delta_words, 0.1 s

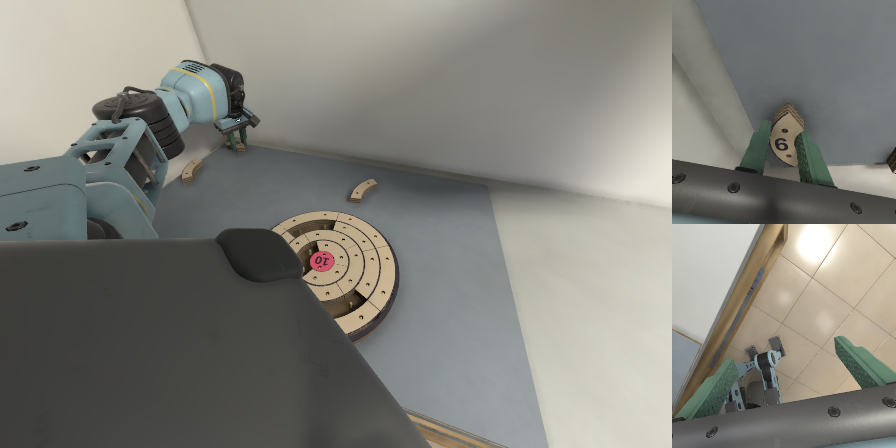R 376 229 -202, 0 100 0, 47 0 -88, 110. L -338 379 737, -20 96 21, -67 3 -75, 29. Base. Head 52 47. Camera 410, 0 73 68, 100 0 0

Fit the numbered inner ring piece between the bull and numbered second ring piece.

L up 14 tipaway 0 close 3 B500500500
